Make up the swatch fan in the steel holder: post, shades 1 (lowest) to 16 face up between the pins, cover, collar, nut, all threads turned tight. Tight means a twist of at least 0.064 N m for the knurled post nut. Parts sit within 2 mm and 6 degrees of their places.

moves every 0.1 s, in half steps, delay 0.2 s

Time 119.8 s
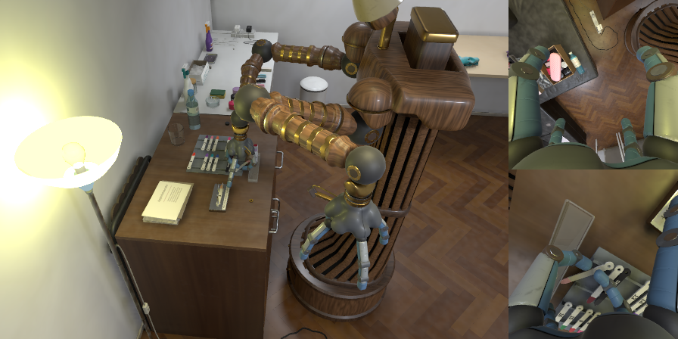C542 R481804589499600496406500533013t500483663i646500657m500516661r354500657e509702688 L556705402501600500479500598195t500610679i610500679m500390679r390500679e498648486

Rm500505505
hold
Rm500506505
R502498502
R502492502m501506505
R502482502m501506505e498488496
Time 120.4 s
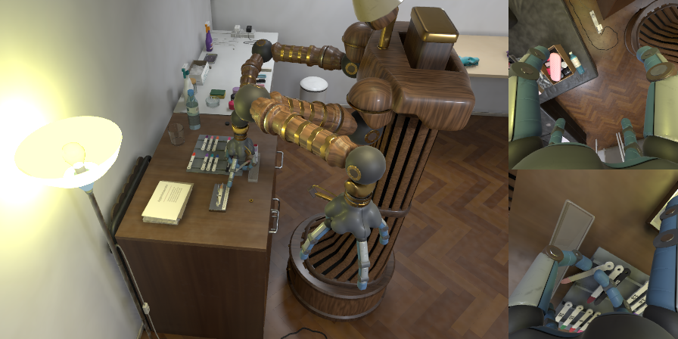C542 R481804589499600496406500533013t500483663i644500660m500516662r354500657e509702688 L556705402501600500479500598195t500610679i610500679m500390679r390500679e498648486

R502470502e498476498
R501466510m500498498e503478508
R498468524m500496496
R498480522
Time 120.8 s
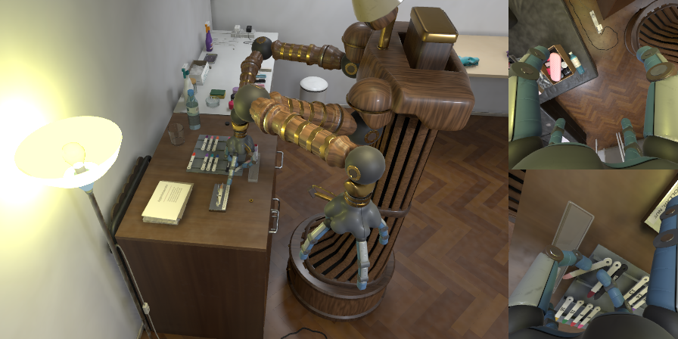C542 R481799589499600496406500533019t500483663i644500660m501522667r354500657e509698688 L556705402501600500479500598195t500610679i610500679m500390679r390500679e498648486

R499490512
hold
hold
hold
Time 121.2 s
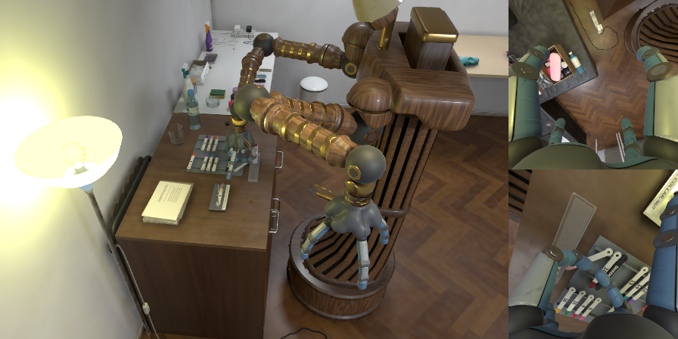C542 R480796593499600495406500533015t500483663i644500660m501518663r354500657e510696691 L556705402501600500479500598195t500610679i610500679m500390679r390500679e498648486

hold
hold
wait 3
R502520502500508500500t500501499i502500498m499498499r501500501
R502538502500514500500t500503498i499500500m499496497r505500504
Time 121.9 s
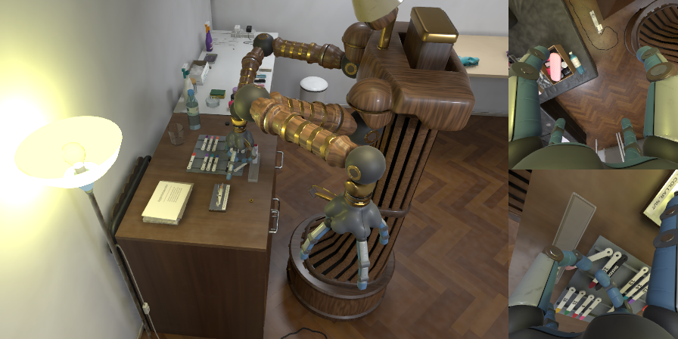C542 R480796593499600496406500533015t500483663i644500660m501518663r354500657e510696691 L556705402501600500479500598195t500610679i610500679m500390679r390500679e498648486

R502536502500510502500t500501499i503500498m500499499r501500500
R502524502t500502499i502500498m500497498r503500503
R502514502i499500500r506500505
R502508500i496500503r508500506
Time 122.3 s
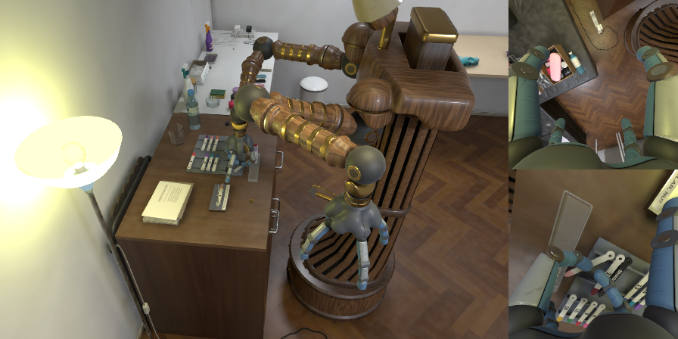C542 R480803593498600496408500539011t500485662i641500662m500516661r357500659e510701691 L556705402501600500479500598195t500610679i610500679m500390679r390500679e498648486

R504506500i497500502r507500506
R504504500t500498502i506500495m500502503r492500493e498502494
R502502502i509500493e498500494
Rt500496504i510500492r495500496e498502494
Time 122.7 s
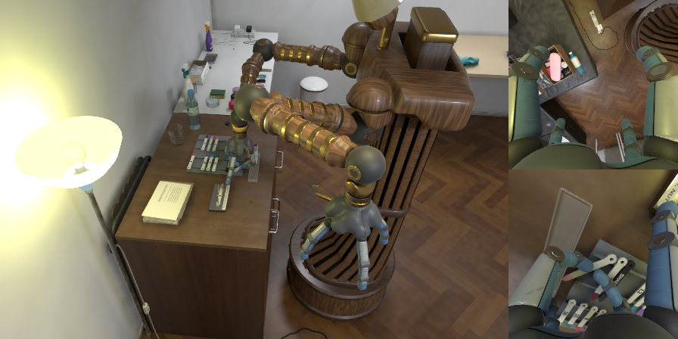C542 R480805593498600496408500539007t500487660i635500667m500514660r363500665e510702691 L556705402501600500479500598195t500610679i610500679m500390679r390500679e498648486

Ri506500495r495500496
Rt500496504i505500495m500503503r495500496
Rt500495504
R502496502m500504503
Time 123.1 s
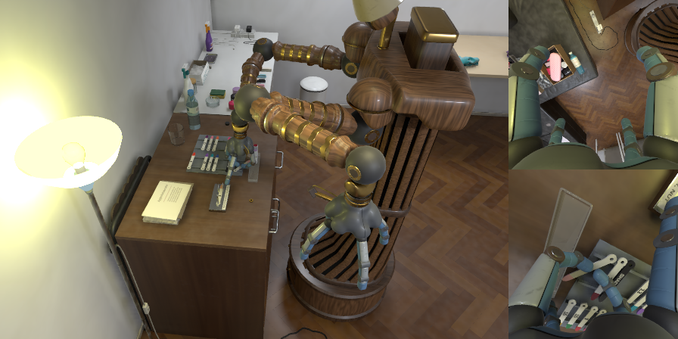C542 R480805593498600496408500539008t500486661i643500660m500514661r357500660e510701690 L556705402501600500479500598195t500610679i610500679m500390679r390500679e498648486

R502486502t500495504
R502466502m500501500
R504452502500498498500t500499499m500502499e500474502
R508462503499492492500t500494498m500507499e498478496
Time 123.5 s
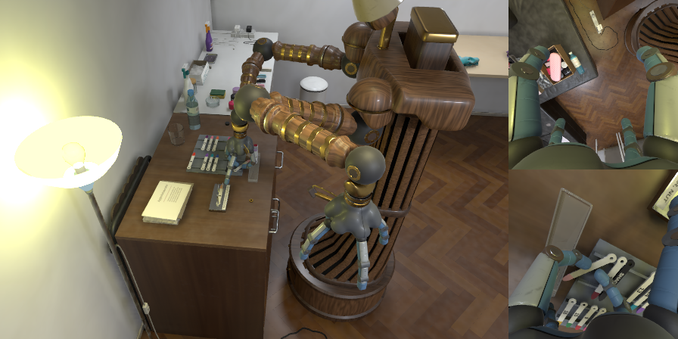C542 R480803593498600496408500539016t500482665i646500657m500517664r354500658e510701691 L556705402501600500479500598195t500610679i610500679m500390679r390500679e498648486

R512476503499486488500t500489498m500512499
R512484503499482484500t500486501m500516502
R512482503499482484500t500488503m500514505
R514486503499482484500
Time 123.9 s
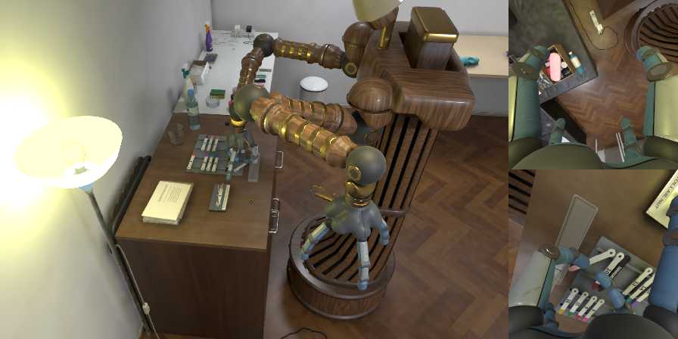C542 R482796593503600496406504534028t500475663i646500657m500523663r354500658e510696691 L557706402501600500479500598195t500610679i610500679m500390679r390500679e498649486

R514486503499482486500
R510492503501490490500
R504496502
R502498502500500500500
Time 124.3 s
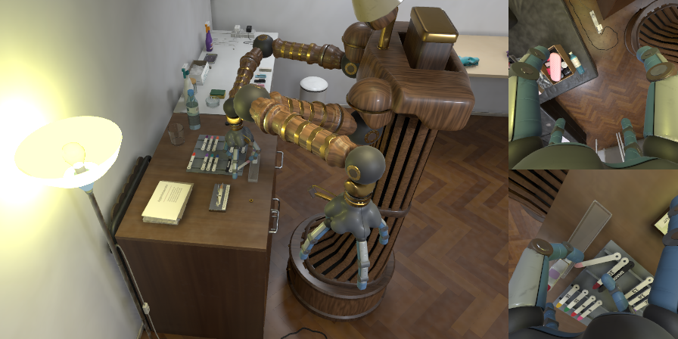C542 R485792593515599496403516520053t500464666i646500657m500537667r354500658e510697691 L556705402501600500479500598195t500610679i610500679m500390679r390500679e498648486

hold
hold
hold
hold
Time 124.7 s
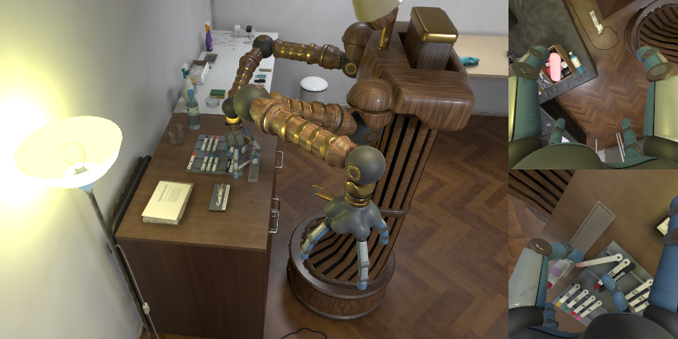C542 R485792593517598496403517519054t500463666i646500657m500537667r354500658e510697690 L556705402501600500479500598195t500610679i610500679m500390679r390500679e498648486

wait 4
R514506503500488502500t500496506m500505506
R525512506500478506500t500491512m500510511
R518510505500484504500t500491510m500509509
Rm500505505
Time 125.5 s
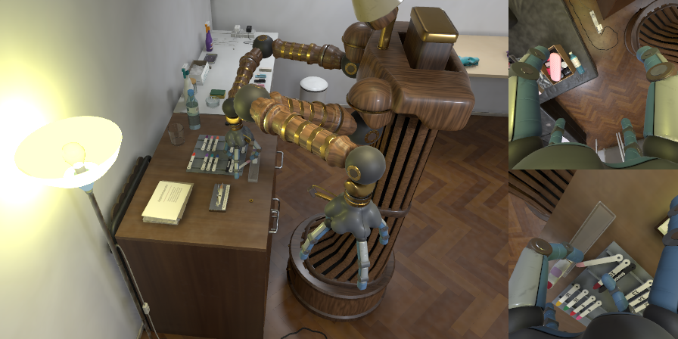C542 R486793594517599497403517516056t500463668i646500657m500538669r354500658e510697690 L556705402501600500479500598195t500610679i610500679m500390679r390500679e498648486

hold
R502498502
Rt500498501
hold
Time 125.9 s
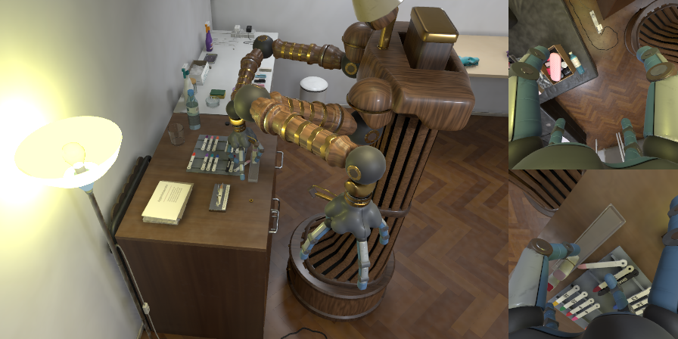C542 R488794594515599498402515509074t500454678i646500657m500548679r354500658e510698691 L556705402501600500479500598195t500610679i610500679m500390679r390500679e498648486

Rt500499501
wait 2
R502512502500500502500e498502494
R502522502
R502522500
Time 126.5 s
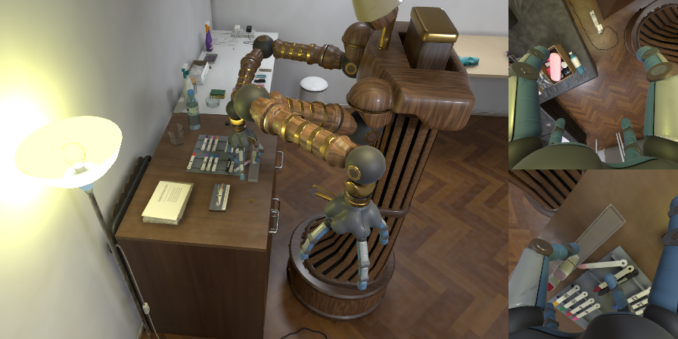C542 R488794594515599498402515509076t500452679i646500657m500548679r354500658e510698691 L556705402501600500479500598195t500610679i610500679m500390679r390500679e498648486

R502516500
R502508502
R500502504
R496500502
